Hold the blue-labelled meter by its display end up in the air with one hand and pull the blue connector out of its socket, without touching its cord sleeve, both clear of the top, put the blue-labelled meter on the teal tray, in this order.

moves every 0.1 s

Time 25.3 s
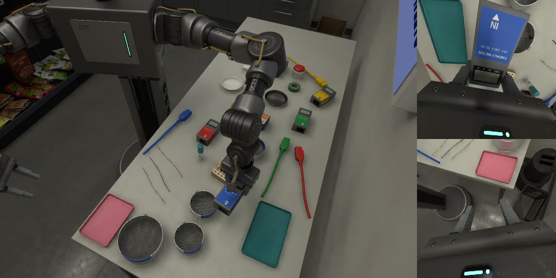C551 R359697352559581506510500400058e294631409 L524701355500600500418500557060e541612414

B522500503
B510500505
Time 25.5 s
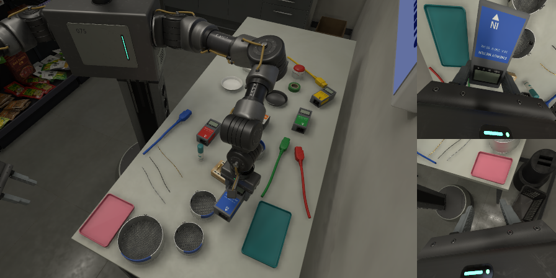C551 R359697348559580506510500401058e294631403 L524701352500600500417500556060e541612409

B514500512
B527501525
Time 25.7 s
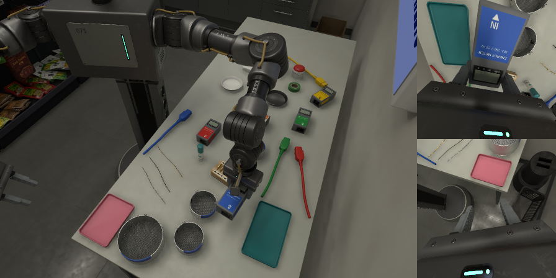C551 R362696346559581506512499401058e295631399 L527699354500600498416501555060e542612409

R501502496 L501501497 B541501539
B549502547
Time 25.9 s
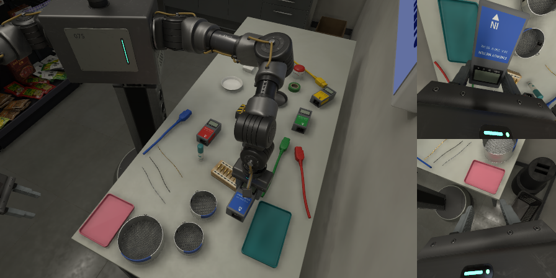C551 R370696332559580510518499402058e300631384 L535700351500600499413501550060e546612408

B550502548
B544502544
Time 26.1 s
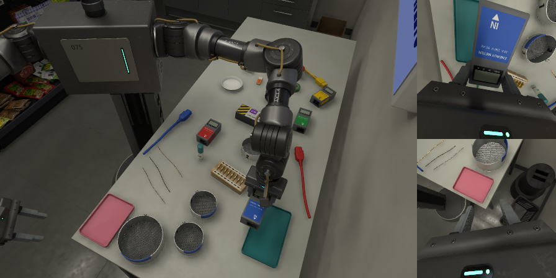C551 R382698317558580515525500403058e308631366 L544701347500600500410500543060e551612406

R500496505 B531501532
B515501517
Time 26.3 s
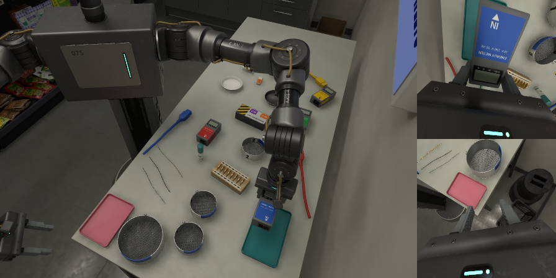C551 R389697311557581517529500404058e314631353 L550701347500600500408500540060e555612406

R496497507 L496495505
hold
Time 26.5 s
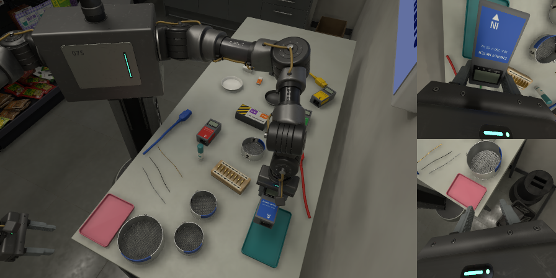C551 R390697312557581517530500405058e315631351 L551700349500600499408500539060e556612407

hold
hold
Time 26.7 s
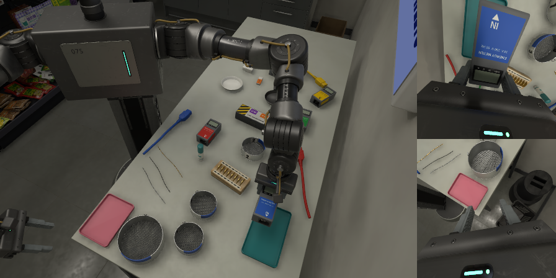C551 R389696313557580517529499404058e315631352 L550700349500600499408501539060e556612407

hold
R501500499
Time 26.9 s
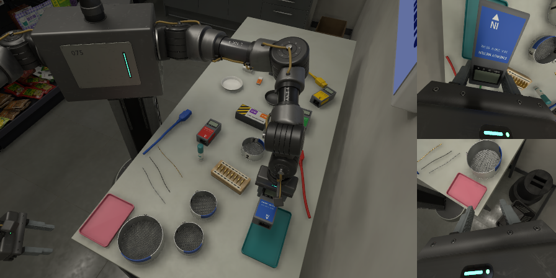C551 R389697311557581517529500404058e315631352 L550701348500600499408500539060e555612407

hold
hold
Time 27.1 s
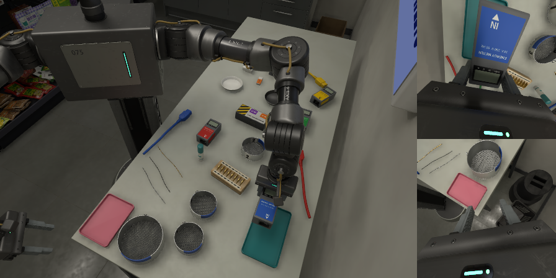C551 R389697312557581517529499404058e315631352 L550700348500600499408500539060e555612406

hold
hold
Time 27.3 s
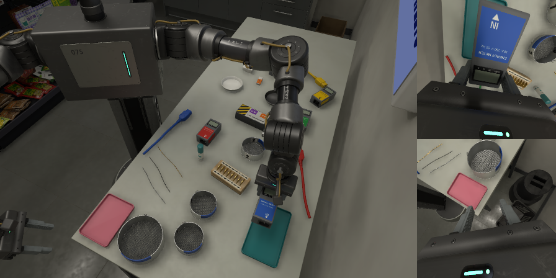C551 R389697312557581517529499404058e315631352 L550700348500600499408500540060e555612406

L504511495
L507523492
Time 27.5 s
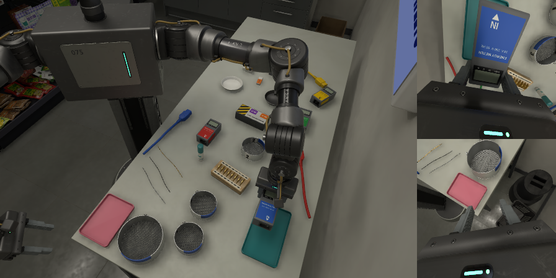C551 R389697312557581517529499404058e315631352 L551704347500600499408500539060e555613406

L510533489500501500500
L511539486
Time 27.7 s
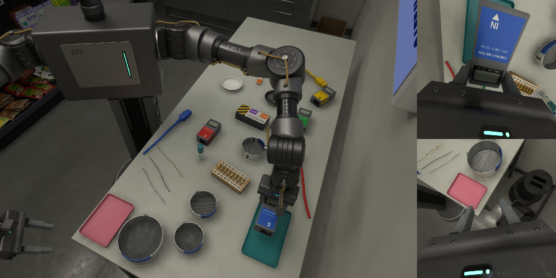C551 R389697312557581517529499404058e315631352 L553711345500600500408500540060e553616402

L510544488
L507545492499501500500
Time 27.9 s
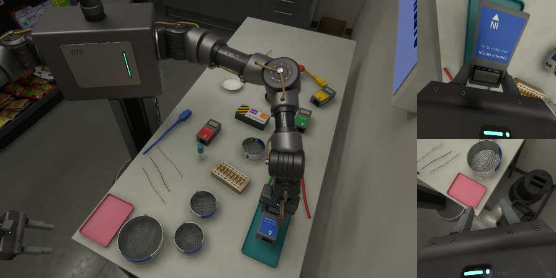C551 R389697312557581517529499404058e315631352 L555721342500600500408500540060e551622398

L503541497e495530492
L501534499
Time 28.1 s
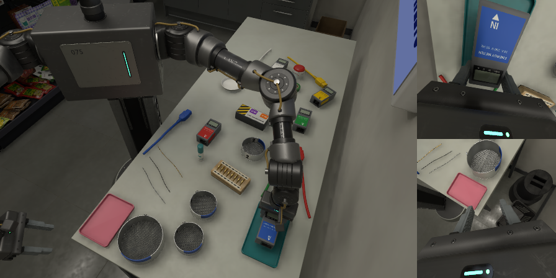C551 R389697312557581517529499404058e315631352 L555729342499600500409500541060e549628396

L500525500
L499517500
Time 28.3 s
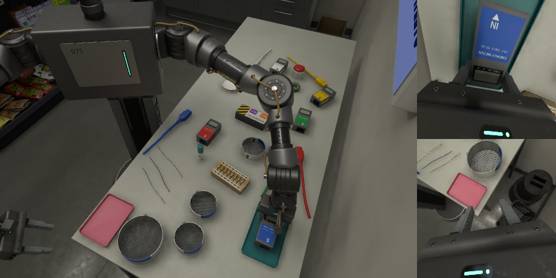C551 R389697312557581517529499404058e315631352 L556734342500600500409500541060e548633395

L499508500
L500503500500500500524
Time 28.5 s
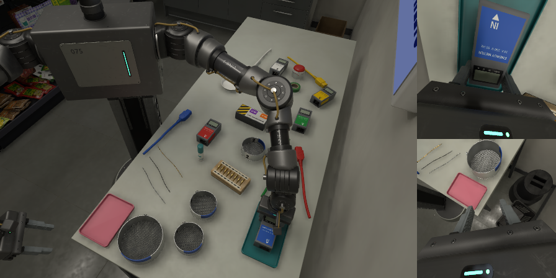C551 R389697312557581517529499404058e315631352 L555736342500600499409500541060e548634395

L500501501
hold
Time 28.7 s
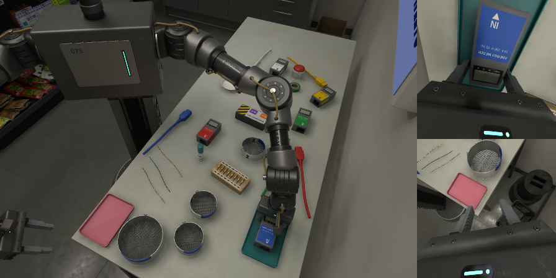C551 R389697312557581517529499404058e315631352 L555736342500600499409500541081e548634394

hold
hold
hold
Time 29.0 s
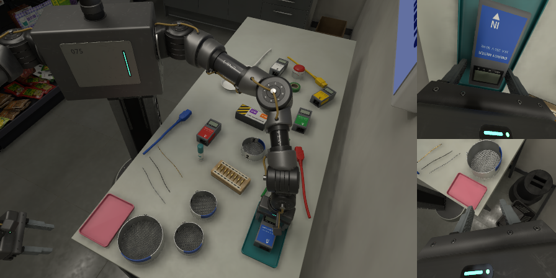C551 R389697312557581517529500404058e315631352 L555736342500600500409500541084e548634395

L500486501
L500472500
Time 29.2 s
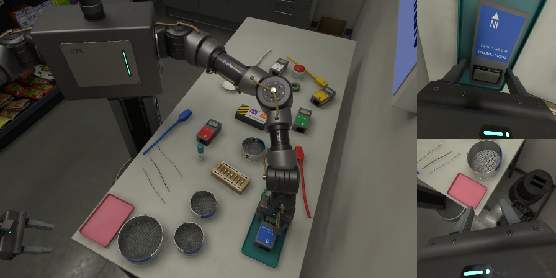C551 R389697312557581517529499404058e315631352 L555734342500600500409500541084e548633395

L500460500
L500456501
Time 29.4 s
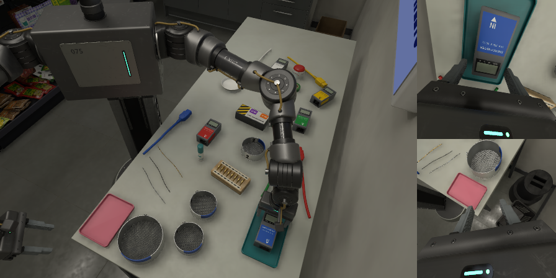C551 R389697312557581517529500404058e315631352 L556726342500600499409500541084e550628397

L500454501
L500456501
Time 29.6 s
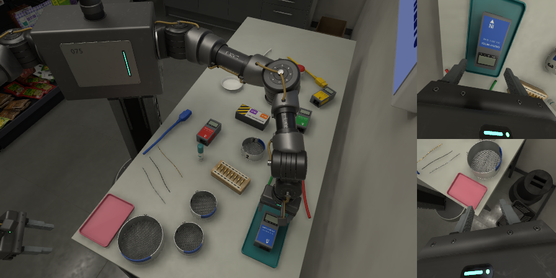C551 R389697312557580517529499404058e315631352 L556716342500600499409500541084e552623399

L500462500
L500470500
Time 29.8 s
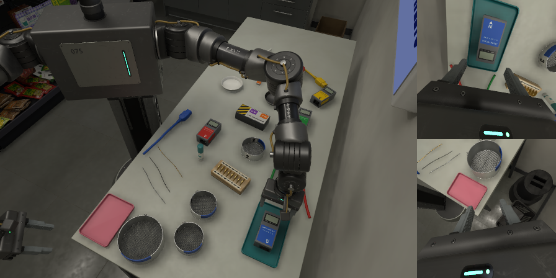C551 R389697312557580517529499404058e315631352 L556708342500600499409500541084e552618400

L500483500
hold
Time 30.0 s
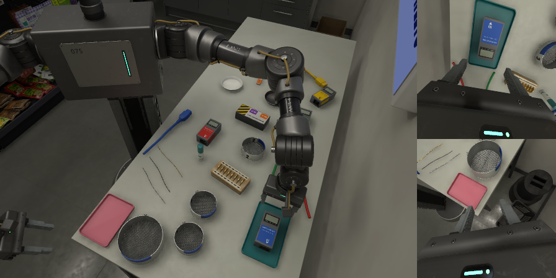C551 R389697312557580517529499404058e315631352 L556703342500600499409500541084e552616400

hold
hold
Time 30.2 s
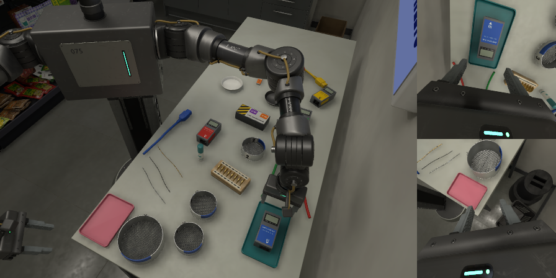C551 R389697312557581517529499404058e315631352 L556703342500600499409500541084e552616400

hold
hold
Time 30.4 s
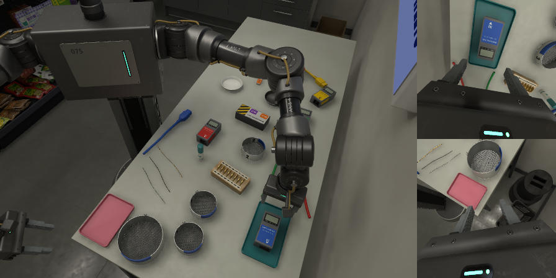C551 R389697312557581517529499404058e315631352 L556703342500600500409500541084e552616400

hold
hold
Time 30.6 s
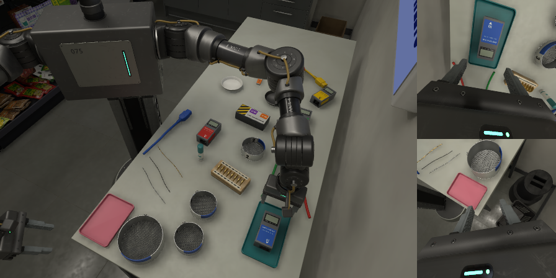C551 R389697312557581517529499404058e315631352 L556703342500600500409500541084e552616400

hold
hold
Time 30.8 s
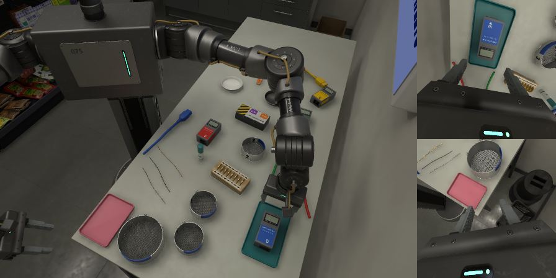C551 R389697312557581517529499404058e315631352 L556703342500600500409500541084e552616400

L500500500
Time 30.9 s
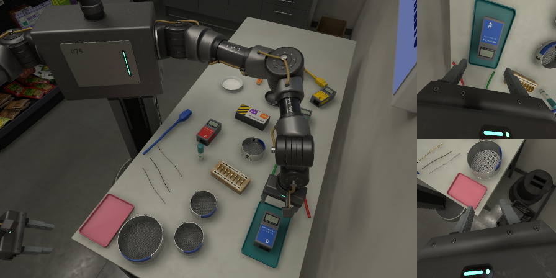C551 R389697312557581517529499404058e315631352 L556704342500600500409500541084e552616400

done
